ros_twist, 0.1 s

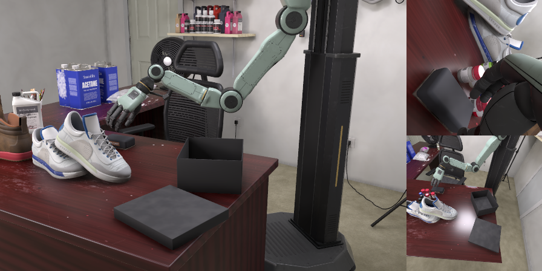R 764 -166 88, 34 -34 -87, 71 71 0, 55, tips 20 25 149, 27 96 150, 5 102 149, -16 108 145. Camera 904 1469 513, -28 -92 -28, -96 29 0

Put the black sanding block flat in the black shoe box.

twist: {linear: {x: -0.001, y: 0.109, z: -0.003}, angular: {x: 0.00, y: 0.00, z: 0.00}}
gripper: {position: 0.083}
thumb: {thumb_x: 0.000, thumb_y: 0.000, thumb_z: 0.000}
index: {index_x: 0.000, index_y: 0.000, index_z: 0.000}
middle: {middle_x: 0.000, middle_y: 0.000, middle_z: 0.000}
ring: {ring_x: 0.000, ring_y: 0.000, ring_z: 0.000}
